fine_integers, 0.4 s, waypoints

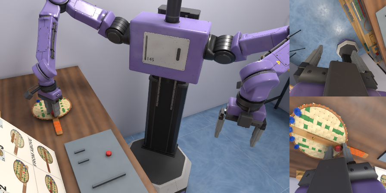R 400 -419 35, 0 0 -100, 18 98 0, 33. L 478 317 225, 0 0 -100, 0 -100 0, 94. Base. Camera 1048 184 712, -79 -22 -58, -31 95 6
39977,-41884,3492,-2763,-31286,25,3320,47831,31685,22513,-31416,-1,6,9400,0,0,0

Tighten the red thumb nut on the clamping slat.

39974,-41902,3482,-2080,-31338,25,20,47836,31692,22511,-31415,-1,3,9400,0,1,-3
